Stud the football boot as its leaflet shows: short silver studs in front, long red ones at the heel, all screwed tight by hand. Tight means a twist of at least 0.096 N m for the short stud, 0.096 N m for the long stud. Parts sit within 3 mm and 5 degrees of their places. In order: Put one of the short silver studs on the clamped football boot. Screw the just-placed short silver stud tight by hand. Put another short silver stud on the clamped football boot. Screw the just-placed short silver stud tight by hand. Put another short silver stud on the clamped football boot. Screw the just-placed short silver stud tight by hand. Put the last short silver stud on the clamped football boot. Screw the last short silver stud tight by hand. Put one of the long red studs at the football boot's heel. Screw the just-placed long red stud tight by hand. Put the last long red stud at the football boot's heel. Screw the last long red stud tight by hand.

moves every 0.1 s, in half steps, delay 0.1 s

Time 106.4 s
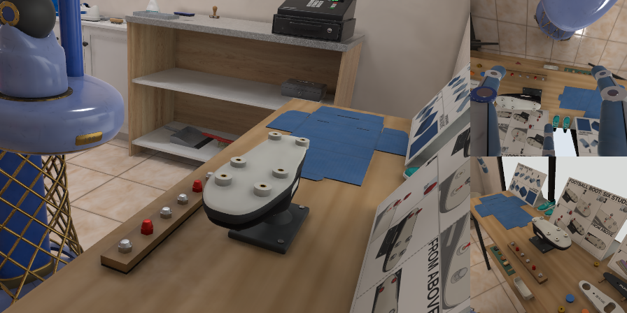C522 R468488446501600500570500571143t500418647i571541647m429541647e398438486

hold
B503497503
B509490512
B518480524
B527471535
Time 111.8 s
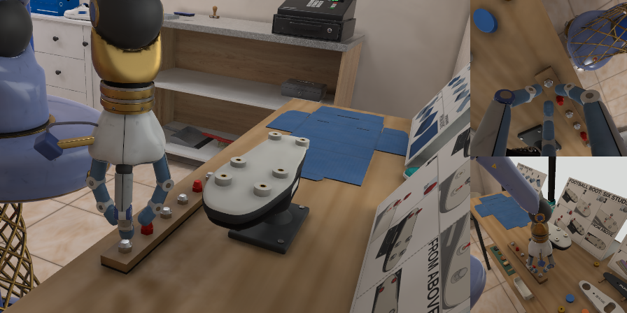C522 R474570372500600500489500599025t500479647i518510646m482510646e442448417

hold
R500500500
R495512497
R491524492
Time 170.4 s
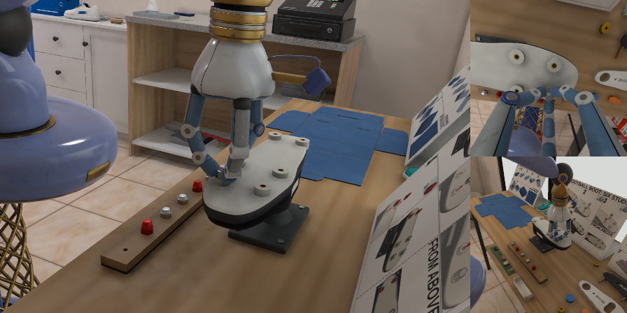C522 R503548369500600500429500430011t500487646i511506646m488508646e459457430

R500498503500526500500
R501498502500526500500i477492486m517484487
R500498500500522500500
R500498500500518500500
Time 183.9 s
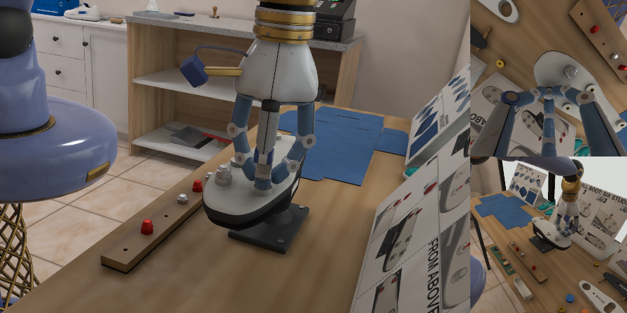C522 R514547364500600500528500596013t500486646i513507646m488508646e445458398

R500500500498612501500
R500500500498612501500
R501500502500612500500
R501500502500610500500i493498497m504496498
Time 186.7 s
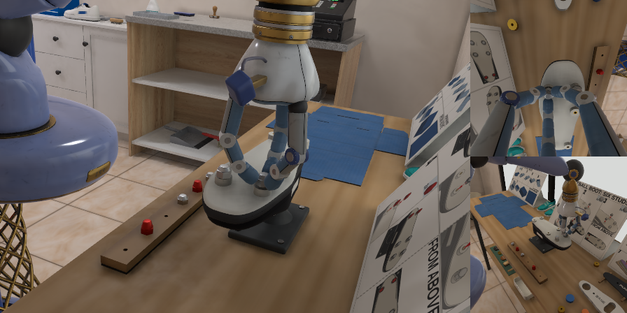C522 R514547364500600500445500584012t500486646i512507646m488506646e472470432

R499494498t500505498i495498498m503498499
Ri498497499
hold
R500500500m502499499
Rm501500500
Rt500499500i499500500m501500500
Ri501501500m499501500
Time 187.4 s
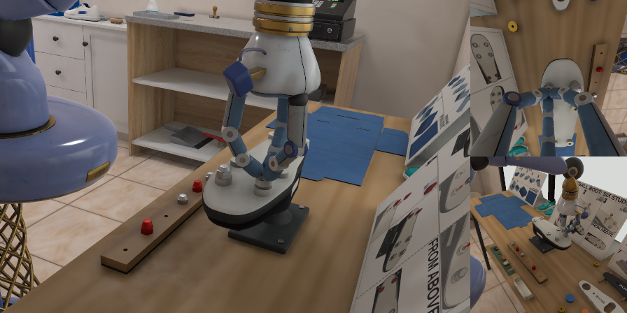C522 R514545364500600500446500584004t500490645i508506645m491504645e474473435

Rt500498500i502501500m498501500
Rt500497500i503502500m497502500
Rt500497500i503502500m497502500
Rt500496500i503502500m497502500
Rt500495501i504502501m496503501
Rt500495502i504502502m496503502
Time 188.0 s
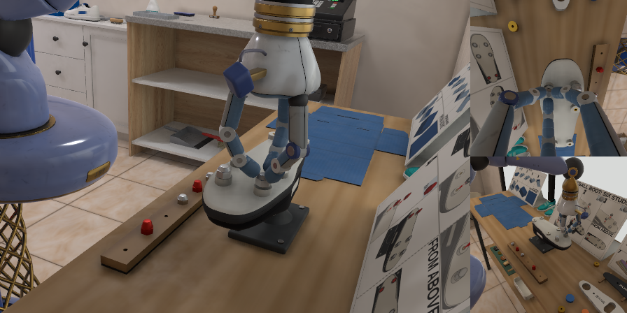C522 R514546364500600500446500584011t500486645i511508644m488506644e474473434

Ri504501502
R500500500500482500500t500498501m498502501
R500502500500440500500
R500502500500404500500t500499500
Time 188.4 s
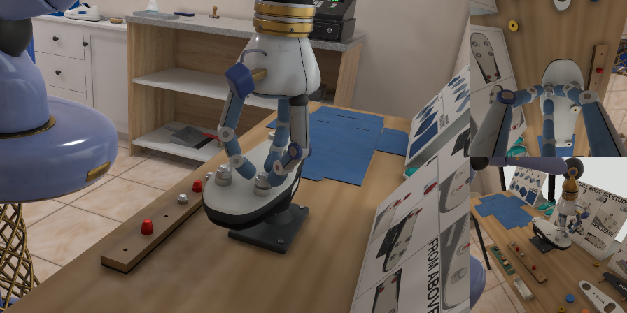C522 R514546364500600500442500581021t500482646i515509646m484509646e474473434

R499500498500390500500i501501500
R500500500500388500500
R500502500500388500500
R500502500502388499500e485484484
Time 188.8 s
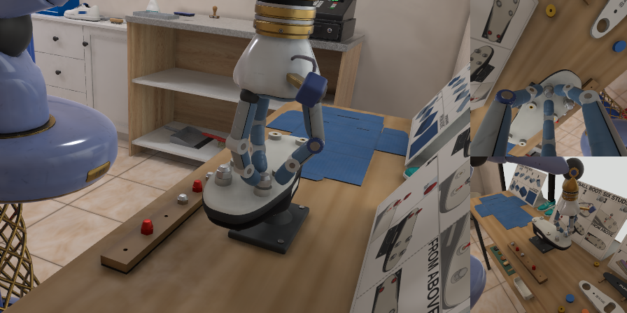C522 R514546364500600500402500518023t500481646i516510647m484510646e470468431

R498502501502388499500
R501502502502388499500
R500500500500388500500
R500500500500388500500
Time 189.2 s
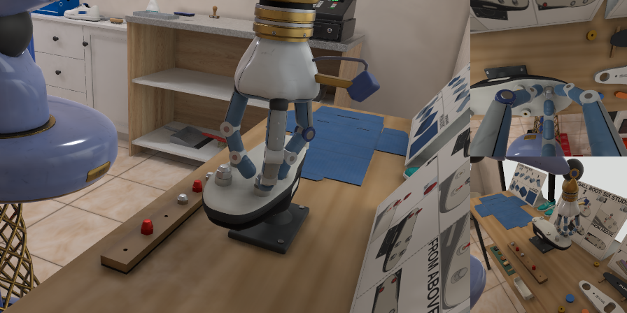C522 R514547364500600500421500439023t500481646i517510647m484510646e467465427

R500502500502388499500
R500502500502388499500
R500502500500390500500
R498502501500388500500e487492484
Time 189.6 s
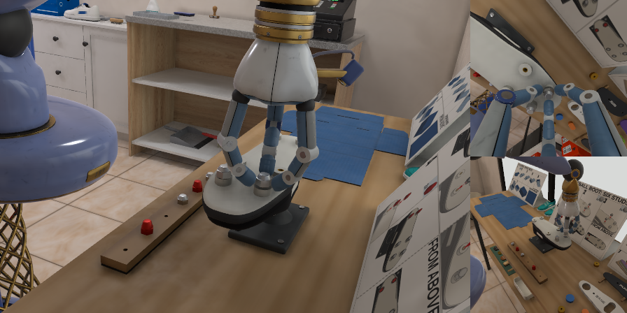C522 R515547364500600500493500400023t500481646i517510647m484510646e462461422

R500500500502388499500
R500500500503388500500
R499500498501388502500
R500500500500388500500
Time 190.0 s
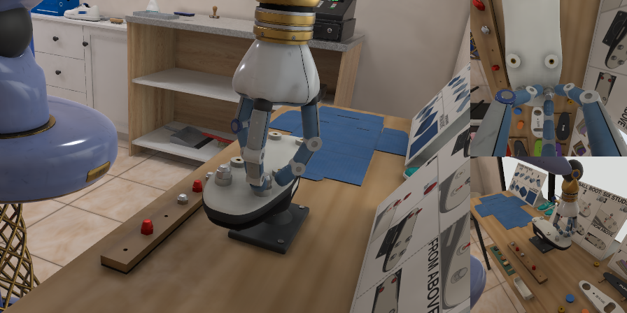C522 R514547364500600500569500428023t500481646i517510647m484510646e459459418

R500500500502390499500
R499500498502388499500
R499500498502388499500
R500498500500388500500
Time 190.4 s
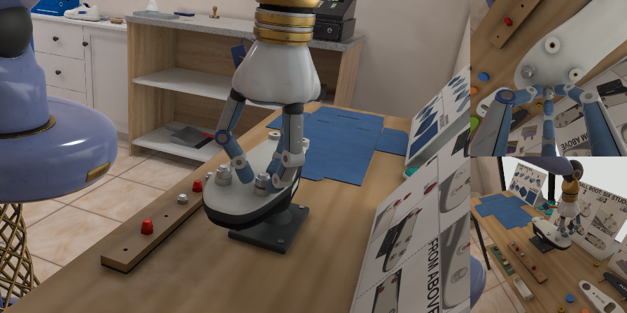C522 R515548364500600500600500503023t500481646i517510647m484510646e456458414

R500498500500390500500e493498488
R500500500501390502500
R500502500503388500500
R500502500502386499500
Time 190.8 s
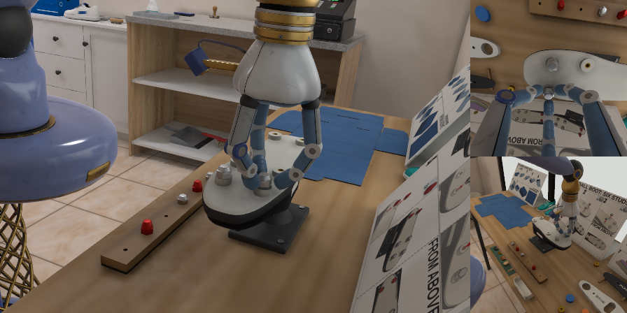C522 R515547364500600500565500576023t500481646i517510647m484510646e453457410

R500502500502388499500
R498502501500388500500
R500502500500388500500
R500500500502406499500
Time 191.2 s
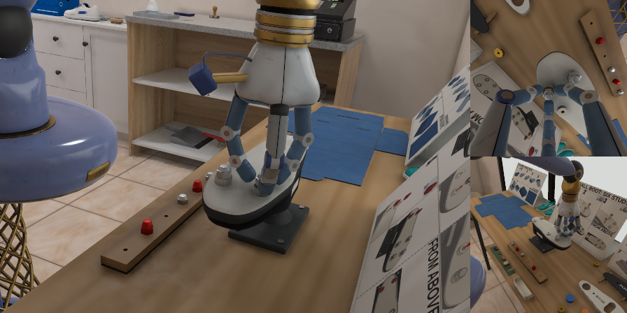C522 R514548364500600500487500599023t500481646i517510647m484510646e450457406

R500500500502448499500
hold
hold
hold
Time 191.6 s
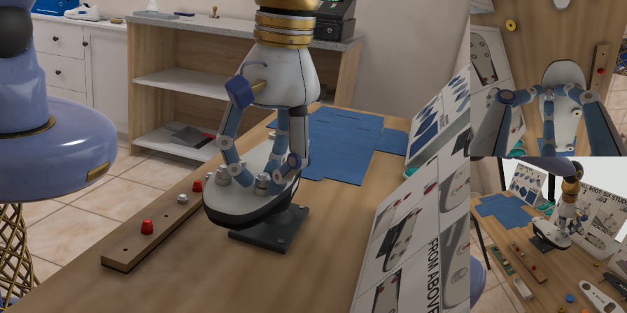C522 R514548364500600500445500584023t500481646i517510647m484510646e449457403

hold
Rt500501500i499499500m501499500
Rt500504500i496497500m504498500
Rt500504500
Rt500504500i496497500m504498500
Rt500504500i495497500m504497500
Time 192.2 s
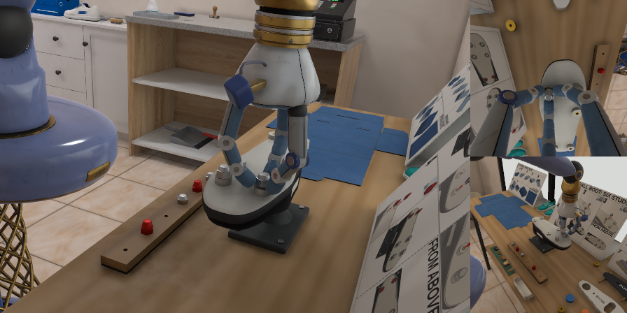C522 R514548364500600500446500584017t500484646i514508647m486508646e449457403

Rt500499500i499500500m502499500
Rt500503498i495497497m504498497
Rt500506497i491495495m508495495
R500500500500502500500t500509496i488493493m510494494
R500500500500538500500
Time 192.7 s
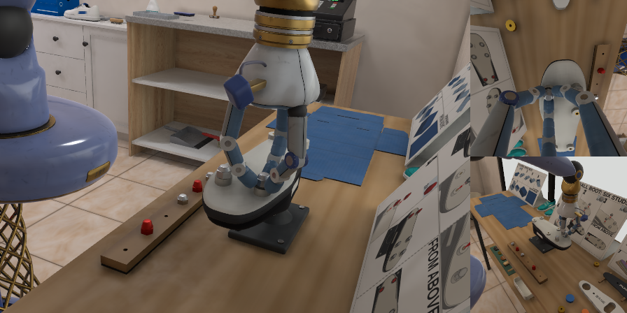C522 R514548364500600500446500584013t500486646i512507647m488507646e449457403

R500500500500582500500
R500498500498606501500
R500498500498612501500i489494494e516500526
R500500500498612501500
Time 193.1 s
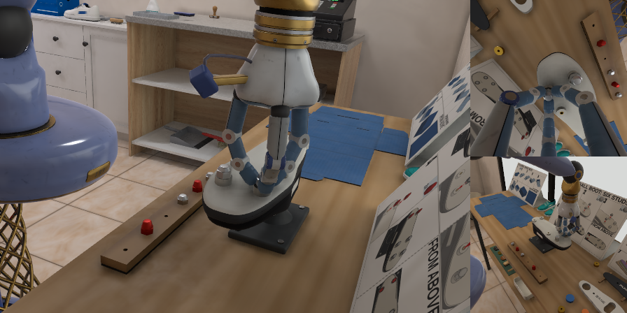C522 R514548364500600500503500600012t500486646i512507646m488507646e450457405

R500498500498612501500
R500498500500612500500
R498498501500614500500
R498498501498612501500
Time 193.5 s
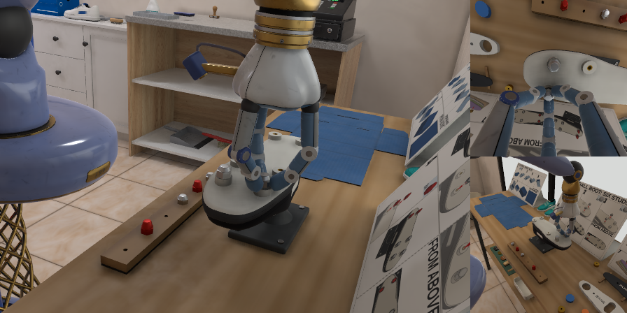C522 R514548364500600500577500564012t500486646i512507646m488507646e453458410

R500498500498612501500
R500498500498612501500
R498498501500612500500e517506525
R498498501500610500500
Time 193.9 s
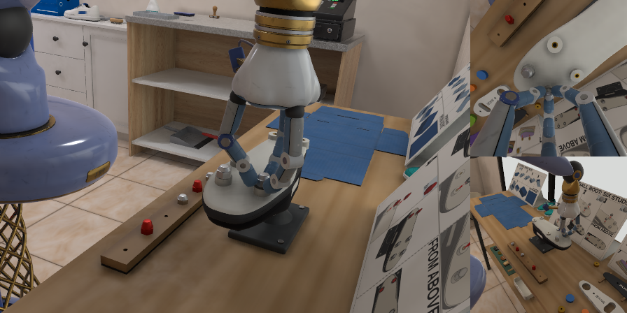C522 R514548364500600500599500486012t500486646i512507646m488507646e456458414

R498498501498612501500
R500498500498612501500
R500498500498612501500
R500498500498612501500
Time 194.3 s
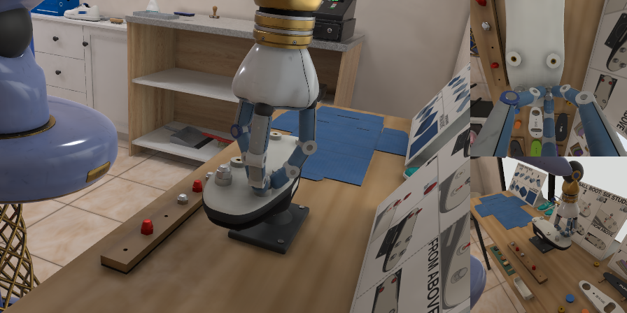C522 R514548364500600500556500417012t500486646i512507646m488507646e460460419

R498498501498612501500
R498498501499612498500
R500498500499612498500
R500498500498612501500e523516525
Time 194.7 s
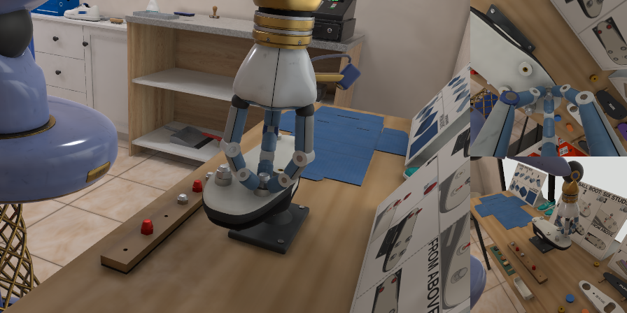C522 R514548364500600500476500403012t500486646i512507646m488507646e463462423

R500498500498612501500
R500498500498612501500
R500498500500612500500
R500498500500612500500
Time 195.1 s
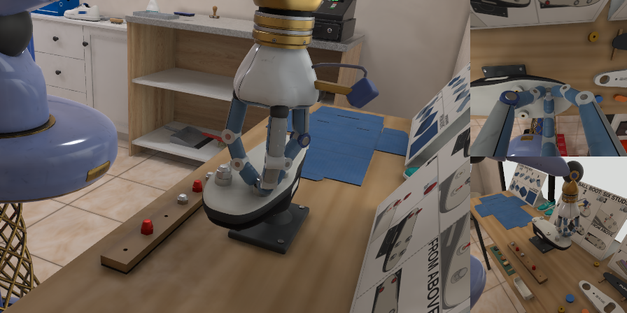C522 R514548364500600500412500453012t500486646i512507646m488507646e467465427

R500498500498612501500
R500498500498612501500e522526524
R500498500498612501500i489495494m509493494
R500498500498612501500
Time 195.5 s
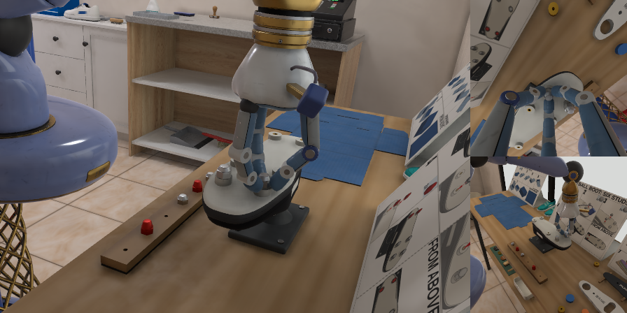C522 R514548364500600500406500534012t500486646i512507646m488507646e471470431

R499498498500608500500
R500498500500574500500
R500498500500530500500
Rt500506497i491495495m508494496
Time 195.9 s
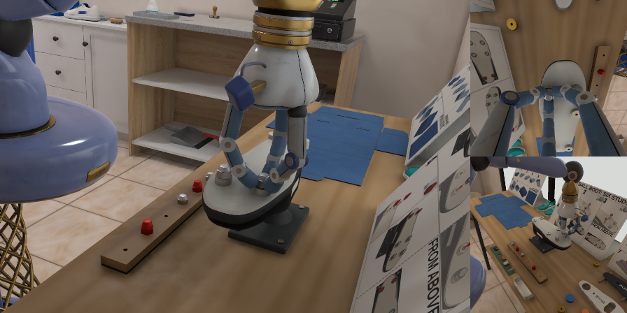C522 R514548364500600500445500584012t500486646i512507646m488507646e475474434

hold
Rt500505498i492496496m507495497
Rt500502499i497498498m503498498
Rt500499500i501500500m500500499
Rt500499500i501500500m499500500
Rt500498500i501501500m499501500
Rt500498500i501501500m498501500
Rt500498500i502501500m498501500
Ri502501500
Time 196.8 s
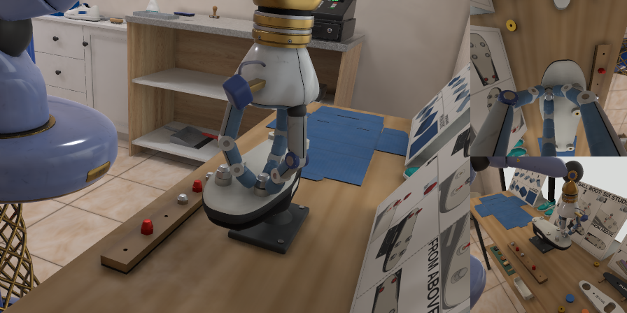C522 R514548364500600500446500584018t500483646i514508647m486508646e475474434

Rt500499500i502501500m498501500
Rt500499500
R500500500500498500500t500499500
R500500500500464500500t500499500
R500498500500418500500
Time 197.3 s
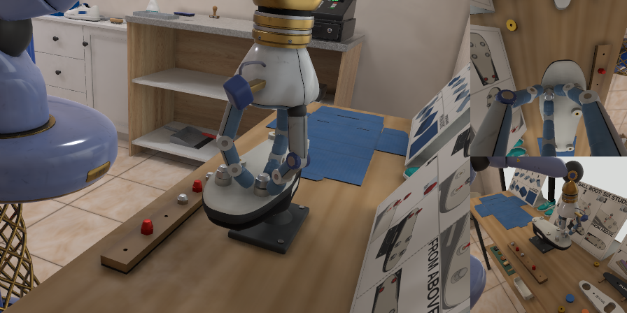C522 R514548364500600500442500582022t500481646i516510647m484510646e475474434

R500496500500394500500e486480488
R500496500500388500500
R498498501502388499500
R498498501502388499500
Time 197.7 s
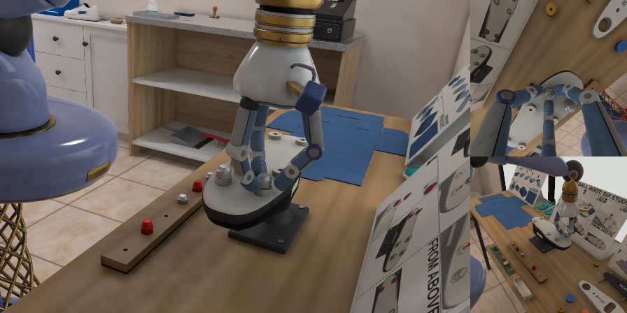C522 R514548364500600500402500518023t500481646i517510647m484510646e472470432

R500498500500388500500
R502498499500388500500
R500498500502388499500e483484483
R500498500502388499500
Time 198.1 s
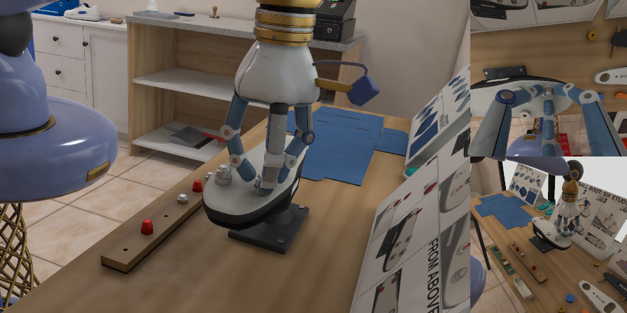C522 R514548364500600500421500439023t500481646i517510647m484510646e467465427

R498500501500388500500
R500500500500388500500
R500500500502388499500
R500498500503388500500
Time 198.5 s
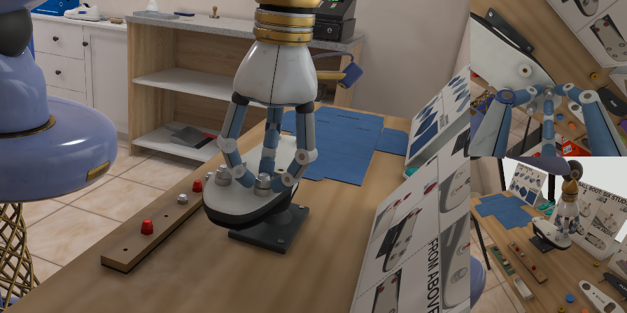C522 R514548364500600499492499400023t500481646i517510647m484510646e463462423

R499498498502388499500
R500500500502388499500
R498500501500388500500e489494486
R500500500500390500500
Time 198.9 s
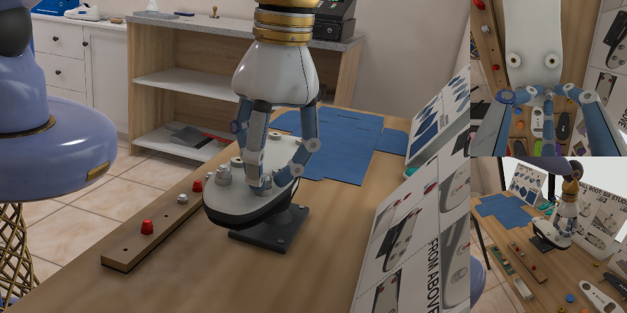C522 R514548364500600500569500428023t500481646i517510647m484510646e459459418

R500500500502388499500
R499498498502388499500
R500498500500388500500
R500500500500388500500
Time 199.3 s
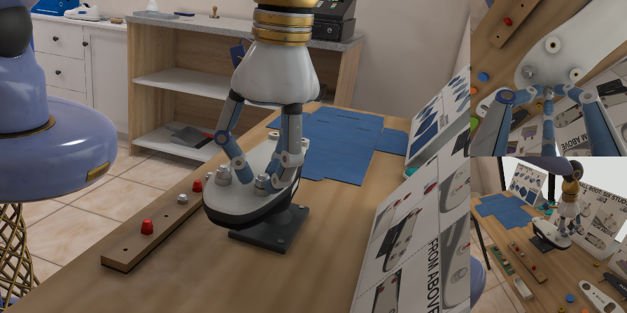C522 R514547364500600500600500503023t500481646i517510647m484510646e456458415

R500500500501388502500
R500500500501388502500
R500500500502388499500
R500500500502388499500e489498486
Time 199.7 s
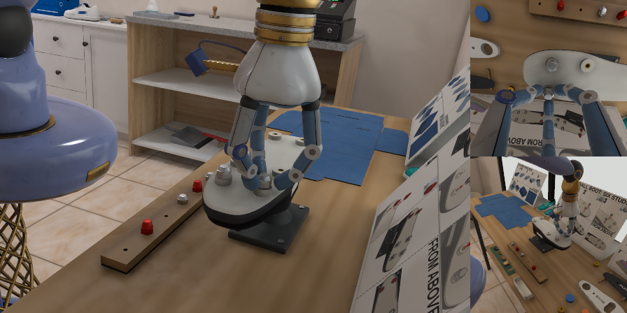C522 R515548364500600500565500576023t500481646i517510647m484510646e453457410

R498502501502388499500
R501502502500388500500
R499502498500388500500
R499502498502392499500
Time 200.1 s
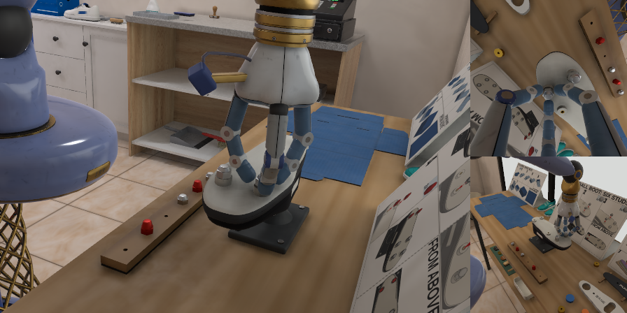C522 R514548364500600500486500599023t500481646i517510647m484510646e451457406

R500500500502426499500
R500500500500470500500
hold
hold
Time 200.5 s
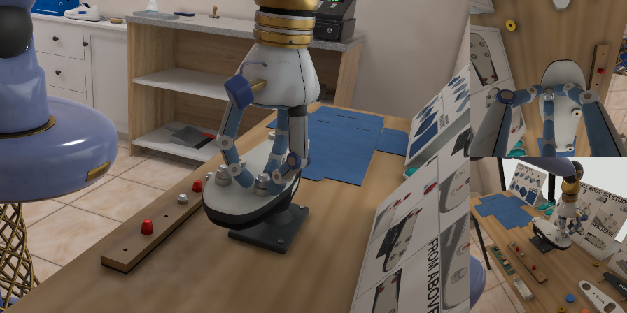C522 R514548364500600500445500584023t500481646i517510647m484510646e449457403

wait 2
Rt500504500i496497500m503498500
Rt500505500i495497500m504498500
Rt500505500i495497500m504498500
Rt500505500i495497499m504498500
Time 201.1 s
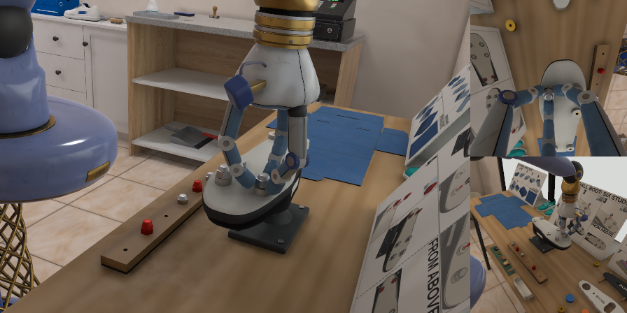C522 R514548364500600500446500584017t500484647i514508647m486508646e449457403

Rt500499500i499500499m504497500
Rt500503498i495497497m503498498
Rt500506497i491495495m506496496
Rt500508496i490494495m507496495
R500498500500518500500t500507497m507496496
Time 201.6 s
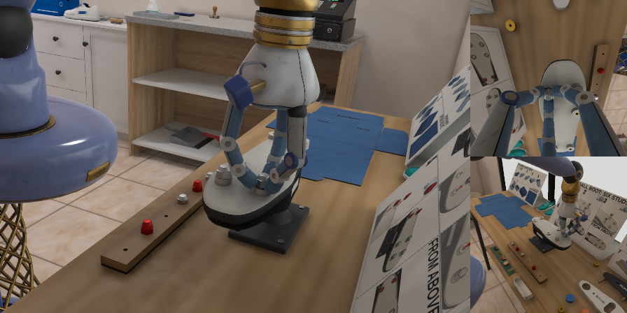C522 R514548364500600500446500584013t500485647i512507647m488507646e449457403

R500498500500560500500
R500498500500596500500i491495496
R500498500498610501500t500507497i490495495m508495496
R500498500498612501500t500508496i489494494m509494495e516500526
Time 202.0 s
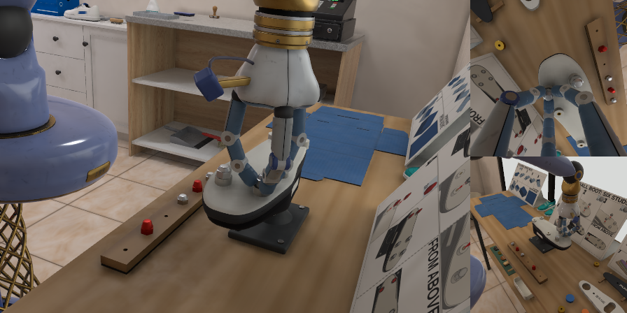C522 R514548364500600500493500600013t500486646i512507647m488507646e450457405

R500498500498612501500t500509496i488493494
R500498500498612501500i488493493
R500498500498612501500m510494495
R500498500498612501500
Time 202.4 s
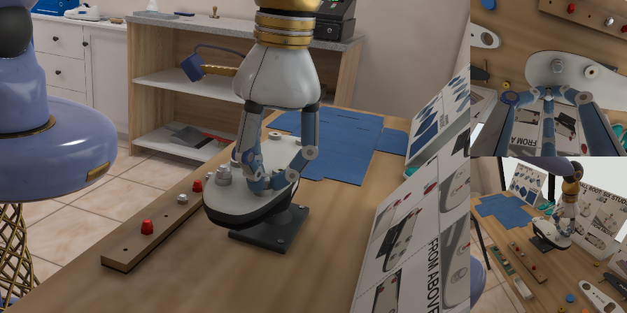C522 R514548364500600500569500572012t500486646i512506647m488507646e453458410

R500498500500612500500
R498498501499612498500
R498498501498614501500
R500498500498612501500e519508523
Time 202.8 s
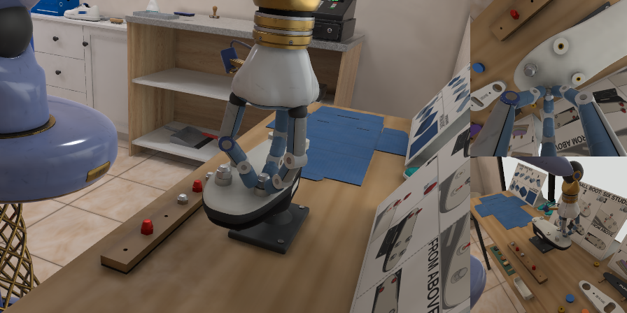C522 R514548364500600500600500497012t500486646i512507647m488507646e456458414

R500498500498612501500
R498498501500612500500
R500498500500612500500
R498498501498612501500
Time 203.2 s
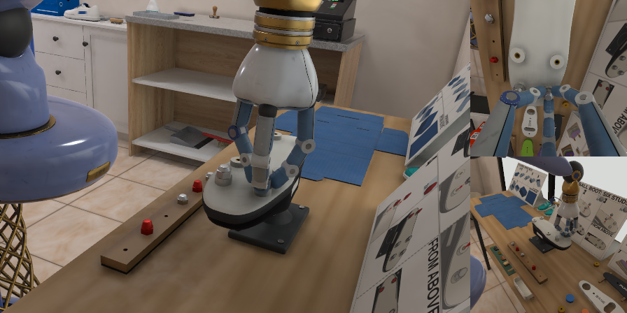C522 R514548364500600500564500423012t500486646i512507647m488507646e459460418

R498498501498612501500
R500498500498612501500e520512525
R500498500498612501500
R500498500497612500500
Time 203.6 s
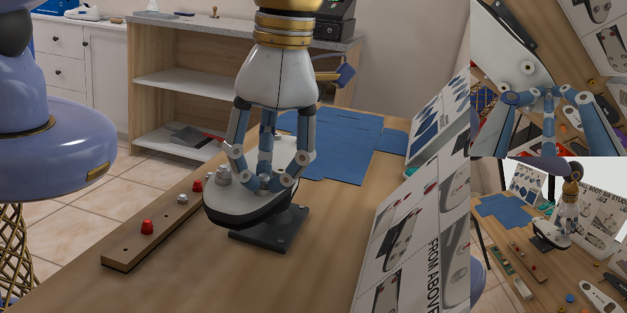C522 R514548364499600500486500401012t500486646i512507647m488507647e463462422

R500498500499612498500i489493494m510493494
R500498500500612500500
R500498500498612501500
R500498500498612501500e522522524
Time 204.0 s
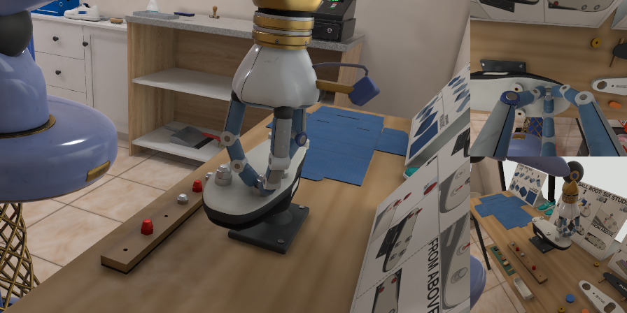C522 R514548364500600500417500444012t500486646i512506647m488507646e467465426

R500498500498612501500
R500498500500612500500
R499498498500612500500
R499498498498612501500
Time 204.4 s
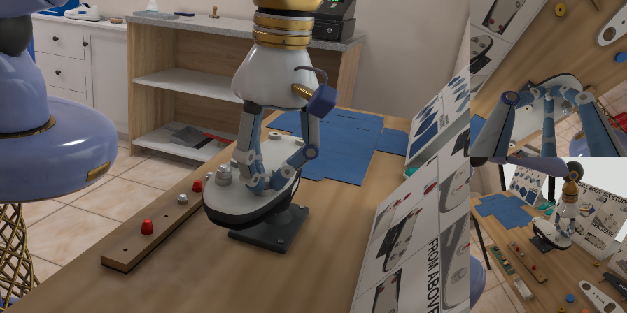C522 R514548364500600500403500524012t500486646i512506647m488507646e471469431

R500498500498612501500e521528519
R500498500500594500500
R499498498500552500500
R499498498
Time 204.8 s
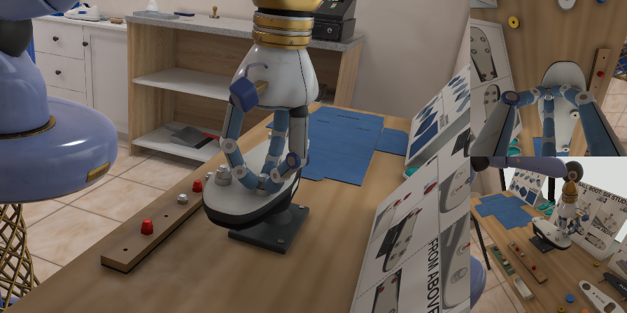C522 R514548364500600500444500583012t500486646i512506647m488507646e475474434

hold
Rt500507497i490495495m508493495
Rt500504498i494497497m505496497
Rt500501500i499499500m501499500
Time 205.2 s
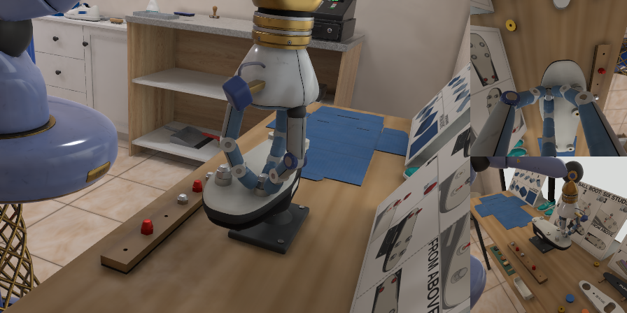C522 R514548364500600500446500584012t500486647i512507647m488507646e475475435

Rt500499500i501500500m500501500
Rt500499500i501500500m499501500
Rt500498499i502501499m499501499
Rt500497499i502501499m498501499
Rt500497500i503502500m497501500
Rm498501500
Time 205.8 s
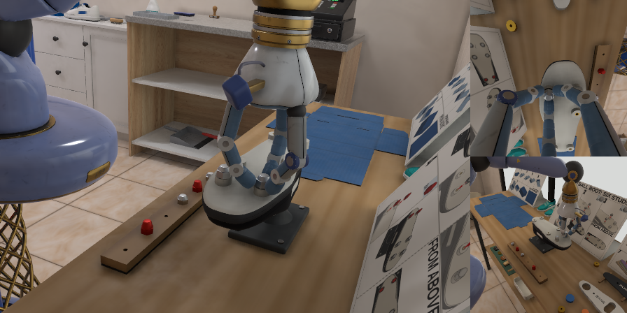C522 R514548364500600500445500584019t500482646i515508647m485509646e475474434

R500500500500484500500i502501500
R500498500500440500500t500499500
R500498500500404500500
R500496500500390500500
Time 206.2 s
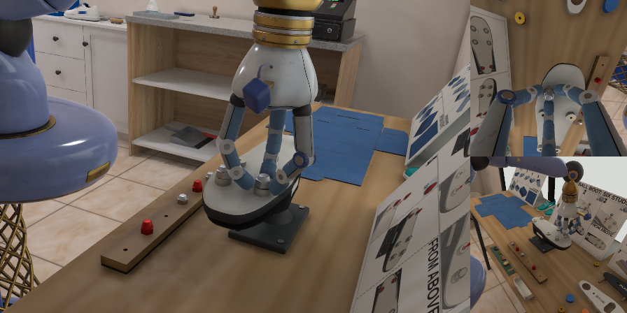C522 R514548364500600500424500564023t500481646i517509647m484510647e474473434

R501496502500388500500e484478487
R498498501502388499500
R500498500502388499500
R500498500500388500500
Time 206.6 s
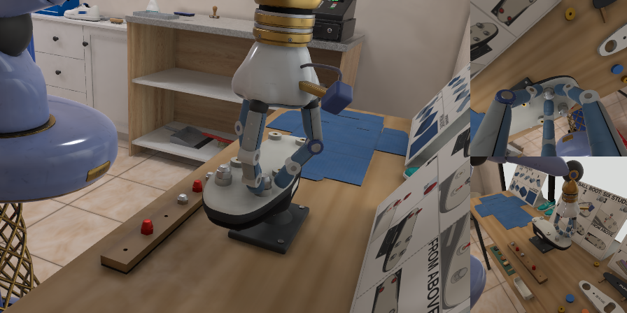C522 R514548364500600500401500487023t500481646i517509647m484510647e470468430

R500498500500388500500
R500498500502390499500
R500498500502390499500e483488483
R498500501502388499500
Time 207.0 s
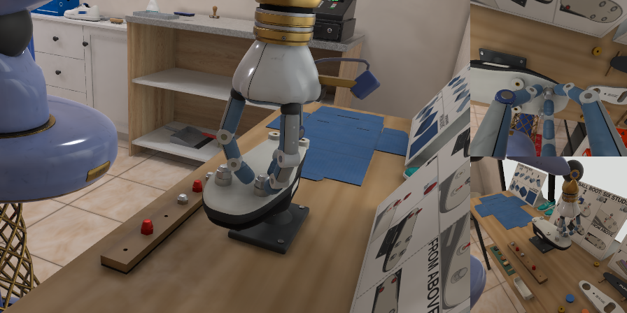C522 R514547364500600500443500417023t500481646i517509647m484510647e466464426

R500500500500388500500
R499500498500388500500
R500500500503388500500
R500500500503388500500
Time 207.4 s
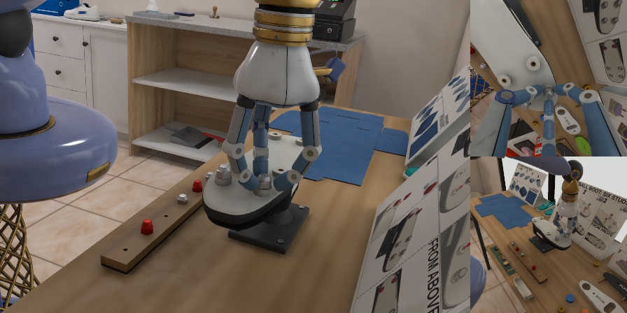C522 R514548364500600500523500403023t500481646i517509647m484510647e462461422

R500498500502388499500
R500498500502388499500
R500500500500388500500e489494486
R500500500500388500500
